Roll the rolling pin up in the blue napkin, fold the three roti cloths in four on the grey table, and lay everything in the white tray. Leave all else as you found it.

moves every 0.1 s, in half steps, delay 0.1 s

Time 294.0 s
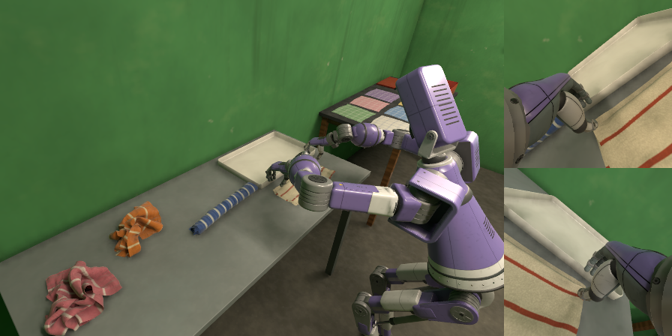C534 R587703582487599509417484554039t515520624i521574625m504574625r487574621e688667572 L539703526490599512566516427038t514479624i521427626m504427626r487426622e556642428

R494482492496474496500t500498500i500502500m500502500r500502500 L520482503496526498500t501502500i500499500m500499500r500499500e500478494
R492484490498470496500t500495500i500504500m500504500r500505500 L524484503496530498500t500506500i500494500m500494500r500495500
R493490486498468494500t500498500i500502500m500502500r500502500e492490504 L530490503494532498500t500501500i500498500m500499500r500499500
R489478486498466496500t500494500i500505500m500505500r500505500 L532478507496534498500t500506500i500494500m500494500r500494500
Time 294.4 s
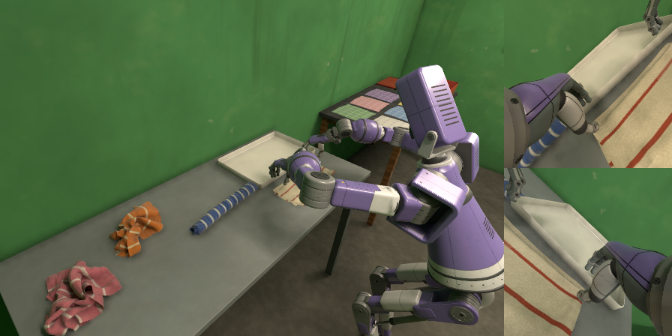C534 R586700580489599505409488539047t515516624i521578625m504578625r487579621e688665573 L543700526493599510552512416046t515484624i521423626m504423626r487422622e556638427

R489488484498464496500t500498500i500502500m500502500r500502500 L534490503494536496500t500501500i500499500m500499500r500498500
R491496484498464496500t500495500i500505500m500505500r501505500 L534494503494536498500t500506500i500494500m500494500r500494500
R489492486498466496500t500498500i500502500m500502500r501502500 L532492505496534498500t500502500i500498500m500498500r500498500
R492494490498474496500t500496500i500504500m500504500r500504500 L524494503498526498500t500505500i500495500m500495500r500496500
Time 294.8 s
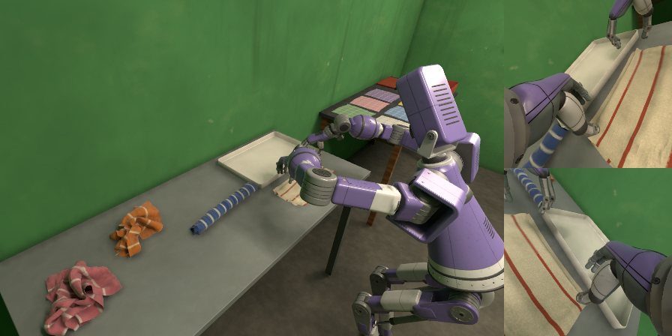C534 R584697576492600502402491515056t515511624i521582625m504582625r487583621e685662573 L550697527497600508530509405055t515488625i521418626m504418626r487417622e556635427

R494496492498482498500 L516498503498518498500
L506500500498510500500
R500500498500496500500 L504500500500504500500r500499500
hold
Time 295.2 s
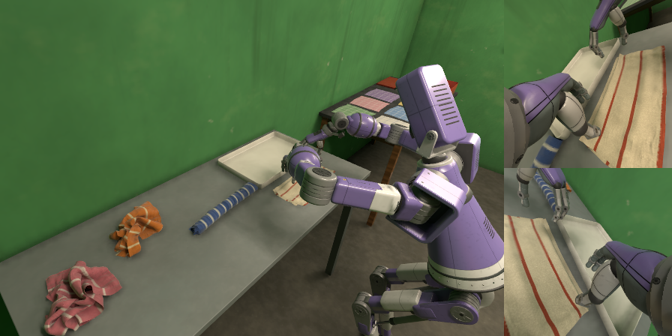C534 R582696574493600500400493501063t514508624i521586625m504586625r487587621e683662572 L554696528499600507516507402064t515492625i521414626m504414626r487414622e556635427

hold
R500502502500496500500t501499500i500501500m500501500 L502500498500504500500r500499500
R498502502500488498500t501498500i500502500m500502500r500502500 L506500494498510500500t500502500i500498500m500498500r500498500
R496500500500478498500 L512500490498520500500
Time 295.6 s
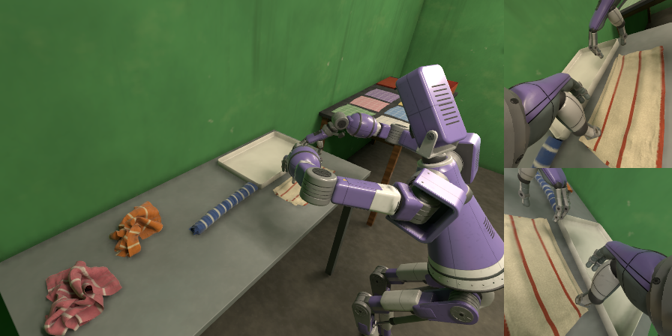C534 R583696575493600500400493500064t515507624i521586625m504586625r487587621e683662572 L554696528499600507515507401064t515493625i521413626m504414626r487413622e556635427

R496500498500470498500t500498500i500502500m500502500r500502500 L518500489498528500500t500503500i500497500m500497500r500497500
R494500498500464498500t500497500i500502500m500502500r500502500 L523502487498534500500
R492500496502460498500 L525502487496536500500t500503500i500497500m500497500r500497500
R490500494502462498500t500497500i500503500m501503500r500503500 L526502489496536500500e500506504
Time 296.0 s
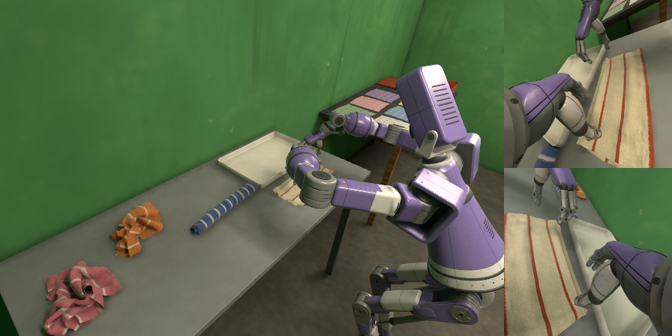C534 R582696574495600499402495480068t515505624i521589625m503589625r487589621e679662572 L558696526500600506497506400070t515495625i521411626m504411626r487410622e556637426

R488502490500464498500 L528502491498534500500t500503500i500497500m500497500r500497500
R486502489500466498500t500497500i500503500m500503500r500503500 L528502495498532500500
R488508488500466496500 L526508497496528500500t500503500m500498500r500498500
R486502487502468498500t500498500i500502500m500502500r500502500 L524502501498526502500
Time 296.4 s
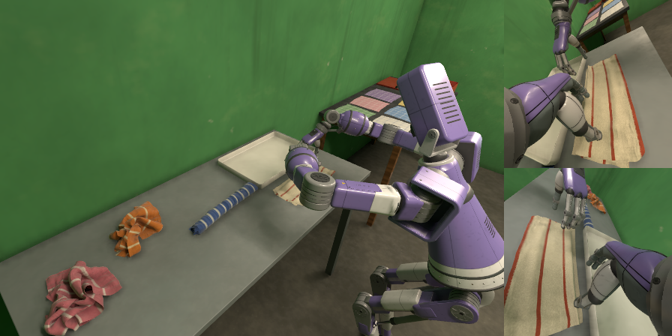C534 R580697572497600498411496455074t515502624i521592625m504592625r487592621e672661569 L564697524501600504473504404076t515498625i521407626m504408626r487407622e556639426

R487502485502472498500t500498500m500502500r500502500 L524504503498524500500i500499500m500499500r500499500
R485502483502474498500 L526504505498522500500m500499500r500499500
R485504483500476498500 L524504507498520500500
R483506483500480498500 L522504509500516500500
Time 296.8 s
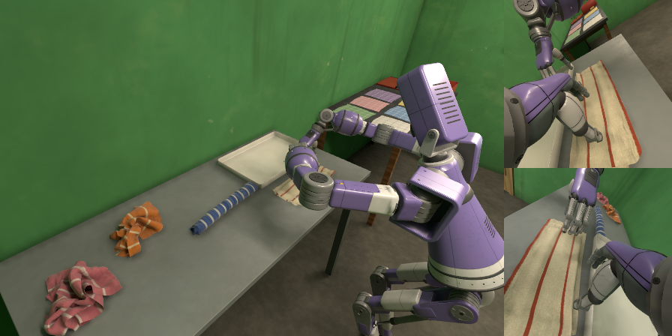C534 R577697569498600499422498438079t515499624i521593625m504594625r487595621e664660566 L569697524501600502457502410079t515501625i521407626m504406626r487406622e556641430

R483506481502482500500 L519506515500512500500
R479508473502482500500 L523510521498510500500
R475514469500484498500 L529514529498510500500e505502536
R469520463500486498500e461500478 L537518535500508500500e506502544
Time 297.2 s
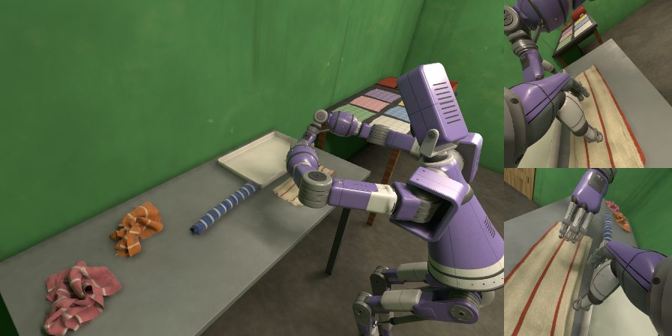C534 R573699565499600499431499427079t515499624i521593625m504594625r487595621e657659562 L573698527501600501448502415079t515501625i521406626m504406626r487406622e556642434

R468522461500486500500 L536520539500508502500
R469518465502488500500 L535520537500506502500
R475528465500490500500 L533526533500504500500
R483524475500494500500 L523524525
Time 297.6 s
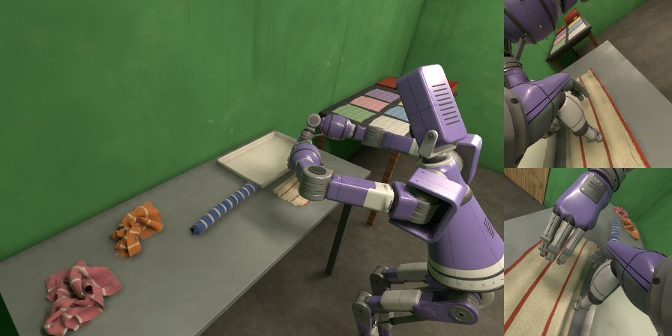C534 R567703558500600499439499421079t515499624i521593625m504594625r487595621e648659557 L580703535500600500443501418079t515501625i521406626m504406626r487406622e558643444

R491522484 L513522515500502500500
R496520492 L504520506
R498520494 L502520504
R500518496 L500520504
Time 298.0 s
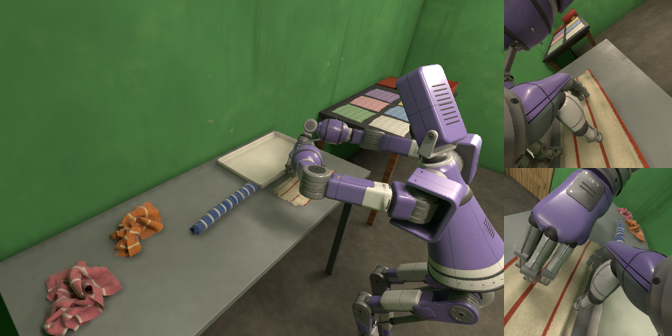C534 R565707554500600499441499419079t515499624i521593625m504594625r487595621e646661554 L583707538501600500442500419079t515501625i521406626m504406626r487406622e559646448

R502518496 L498518506
R502516496 L496516506
R502514498 L496514504
R500510498 L498512502
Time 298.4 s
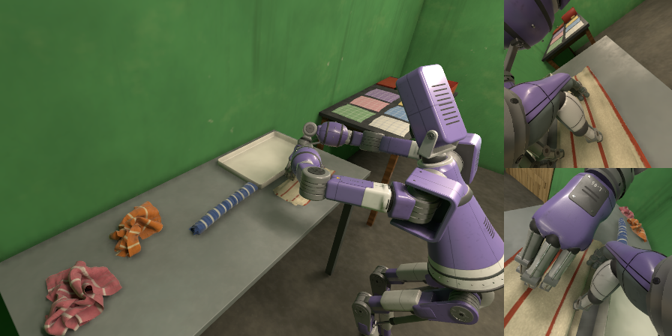C534 R565711553500600499441499419079t515499624i521593625m504594625r487595621e646663554 L583711539501600500442500418079t515501625i521406626m504406626r487406622e560649449

R500508500 L498508502
Le500496500
hold
hold
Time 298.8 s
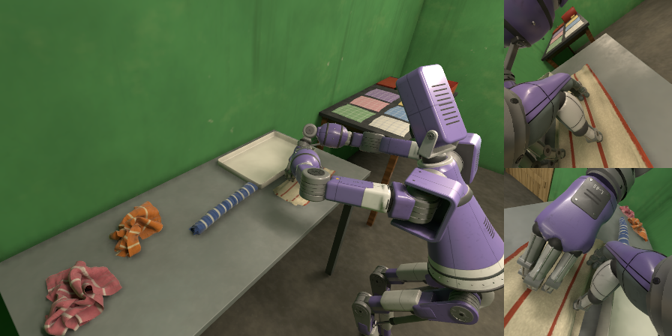C534 R565713553500600499441499419079t515499624i521593625m504594625r487595621e646664554 L583713540501600500442501418079t515501625i521406626m504406626r487406622e560650450

hold
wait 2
R500502500 L500504500
R500506498 L500506500
R500508498 L500508500
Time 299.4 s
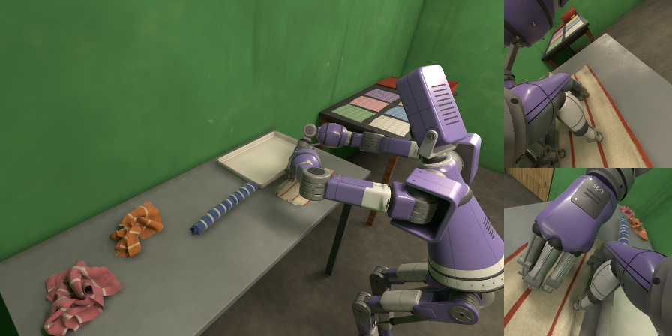C534 R565713553500600499441499419079t515499624i521593625m504594625r487595621e646664554 L583713540501600500442501418079t515501625i521406626m504406626r487406622e560649450

R500508500 L500508500
R500506500 L500508500
R500508500 L500506500
R500508500 L500508500
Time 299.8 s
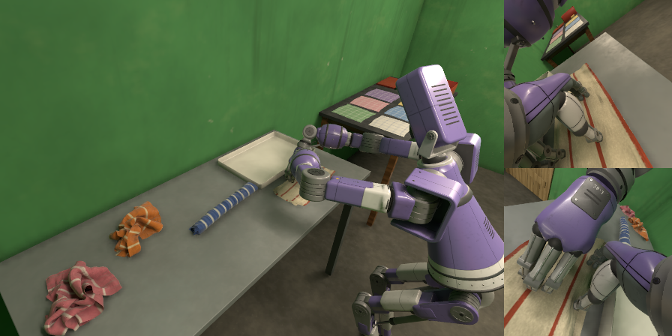C534 R565714553500600499441499419080t515499624i521593625m504594625r487595621e646665554 L583714540501600501442501419079t515501625i521406626m504406625r487406622e560650450

L500508500500500500500
Rt500501500
hold
Lm501499500
Rt500502500 Lt501499500m501498500
Rt500505500i500496500m500496500r500496500 Lt500497500i500501500m500503500r500503500
Rt500507500i500495500m500495500r500494500 Lt500495500i500503499m500505500r500504500
R500508502i500495500m500494500 Lr500504500
